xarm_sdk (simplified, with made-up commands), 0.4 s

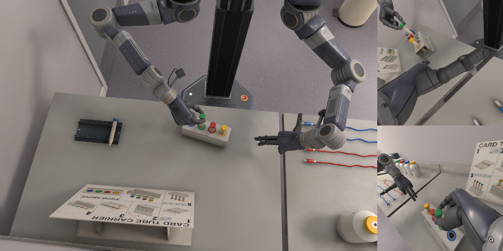R 447 -113 167, -20 69 -70, 96 28 -1, 8, tips 15 30 124, 15 62 126, 7 45 62, -10 42 56, -22 42 51. L 493 219 51, 2 7 -100, 24 97 7, 64, tips 123 -19 41, 21 -42 64, 4 -153 102, -16 -136 102, -17 -40 55. Base. Camera 913 -134 1156, -40 -2 -92, -8 100 1
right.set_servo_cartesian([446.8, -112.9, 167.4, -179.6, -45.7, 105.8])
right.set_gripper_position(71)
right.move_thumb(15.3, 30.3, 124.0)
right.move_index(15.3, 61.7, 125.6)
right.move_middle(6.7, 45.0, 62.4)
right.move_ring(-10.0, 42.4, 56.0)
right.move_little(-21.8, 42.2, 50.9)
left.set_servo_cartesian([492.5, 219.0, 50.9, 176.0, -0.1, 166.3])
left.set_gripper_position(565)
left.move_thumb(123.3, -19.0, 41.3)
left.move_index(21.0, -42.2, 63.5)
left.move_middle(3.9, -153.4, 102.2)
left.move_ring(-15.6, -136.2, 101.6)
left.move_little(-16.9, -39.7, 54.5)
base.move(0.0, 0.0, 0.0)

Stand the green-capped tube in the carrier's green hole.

right.set_servo_cartesian([445.8, -113.7, 122.9, -179.6, -45.5, 105.7])
right.set_gripper_position(0)
right.move_thumb(17.0, 44.7, 119.4)
right.move_index(17.5, 48.1, 120.5)
right.move_middle(6.7, 45.0, 62.3)
right.move_ring(-10.5, 41.9, 56.5)
right.move_little(-21.3, 41.8, 51.2)
left.set_servo_cartesian([492.7, 219.0, 50.8, 176.0, 0.0, 166.3])
left.set_gripper_position(563)
left.move_thumb(123.5, -18.9, 41.3)
left.move_index(21.0, -42.2, 63.4)
left.move_middle(3.4, -153.8, 102.0)
left.move_ring(-15.3, -136.6, 101.8)
left.move_little(-17.0, -39.7, 54.5)
